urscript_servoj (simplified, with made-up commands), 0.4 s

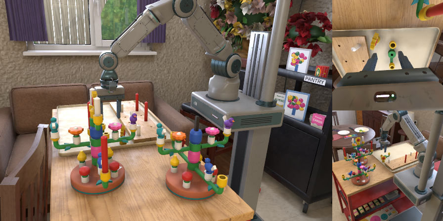R joints -18 44 -17 93 17 45 77, 614 58 125, 0 1 -100, 99 11 0, 59. Torso joints 589. Base. Camera 741 1062 493, -33 -89 -32, -94 33 4
servoj([-0.3063, 0.7663, -0.2950, 1.6258, 0.3005, 0.7920, 1.3389])
rq_move(119)
set_torso([0.589])
set_base([0.000, 0.000, 0.0000])

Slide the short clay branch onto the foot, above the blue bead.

servoj([-0.2194, 0.8986, -0.2864, 1.5370, 0.3428, 0.7534, 1.3244])
